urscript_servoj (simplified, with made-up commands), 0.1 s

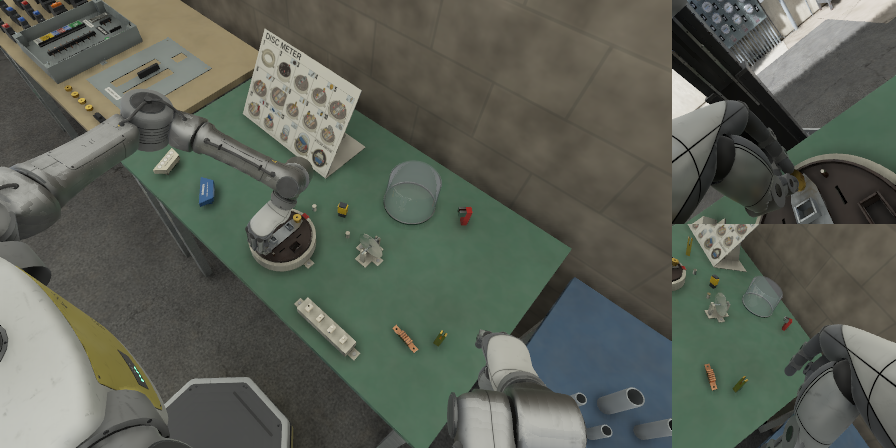R joints 33 105 -41 126 94 -37 7, 523 -439 313, 0 0 -100, 87 50 0, 54, tips 11 2 134, 16 99 135, 7 47 80, -11 43 71. L joints 68 38 -84 89 113 -91 -119, 506 149 74, -7 1 -100, 100 -2 -7, 0, tips 17 -43 132, 20 -62 134, 6 -50 130, -11 -57 132. Torso joints 871. Base. Camera 229 -372 1044, 39 36 -84, 68 -73 1
right: servoj([0.5690, 1.8386, -0.7187, 2.1967, 1.6325, -0.6466, 0.1244])
right: rq_move(121)
right: set_thumb([0.011, 0.002, 0.134])
right: set_index([0.016, 0.099, 0.135])
right: set_middle([0.007, 0.047, 0.080])
right: set_ring([-0.011, 0.043, 0.071])
left: servoj([1.1949, 0.6568, -1.4699, 1.5611, 1.9768, -1.5951, -2.0852])
left: rq_move(255)
left: set_thumb([0.017, -0.043, 0.132])
left: set_index([0.020, -0.062, 0.134])
left: set_middle([0.006, -0.050, 0.130])
left: set_ring([-0.011, -0.057, 0.132])
set_torso([0.871])
set_base([0.000, 0.000, 0.0000])

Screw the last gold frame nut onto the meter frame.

right: servoj([0.5726, 1.8338, -0.7169, 2.1922, 1.6350, -0.6540, 0.1226])
right: set_ring([-0.011, 0.043, 0.070])
left: servoj([1.1831, 0.6529, -1.4745, 1.5592, 1.9595, -1.5763, -2.0918])
left: set_thumb([0.020, -0.070, 0.118])
left: set_index([0.022, -0.043, 0.126])
left: set_middle([0.006, -0.052, 0.131])
left: set_ring([-0.011, -0.059, 0.132])
set_torso([0.870])
set_base([0.000, 0.000, 0.0002])
